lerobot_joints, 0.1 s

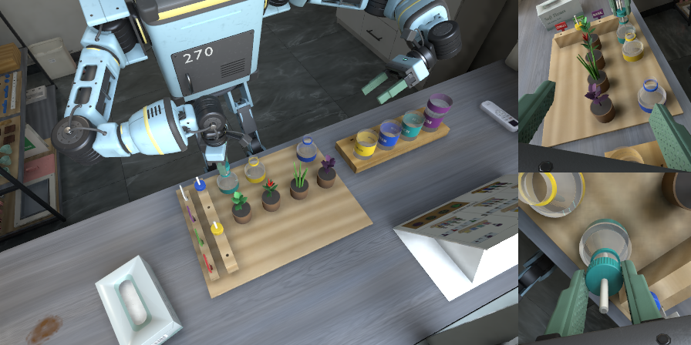R joints 92 33 -85 117 74 -93 -161, 393 -107 117, -1 0 -100, 90 -44 -1, 32. L joints 72 69 -47 89 138 -81 72, 472 325 271, 0 -89 -47, -86 24 -45, 90. Torso joints 453. Base. Camera 960 -186 841, -56 18 -81, 40 91 -7
{"right_j1.pos": 92.3, "right_j2.pos": 33.1, "right_j3.pos": -84.7, "right_j4.pos": 117.3, "right_j5.pos": 74.3, "right_j6.pos": -92.7, "right_j7.pos": -161.0, "right_grip.pos": 29, "left_j1.pos": 72.4, "left_j2.pos": 69.4, "left_j3.pos": -46.8, "left_j4.pos": 89.3, "left_j5.pos": 137.7, "left_j6.pos": -80.7, "left_j7.pos": 71.8, "left_grip.pos": 82, "t1.pos": 453.4, "forward.pos": 0.0, "left.pos": 0.0, "turn_left.pos": 0.0}

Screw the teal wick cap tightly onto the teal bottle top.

{"right_j1.pos": 92.1, "right_j2.pos": 33.2, "right_j3.pos": -86.5, "right_j4.pos": 117.0, "right_j5.pos": 73.0, "right_j6.pos": -90.8, "right_j7.pos": -160.5, "right_grip.pos": 25, "left_j1.pos": 72.5, "left_j2.pos": 69.4, "left_j3.pos": -46.8, "left_j4.pos": 89.3, "left_j5.pos": 137.7, "left_j6.pos": -80.7, "left_j7.pos": 71.8, "left_grip.pos": 82, "t1.pos": 453.2, "forward.pos": 0.1, "left.pos": 0.0, "turn_left.pos": 0.0}
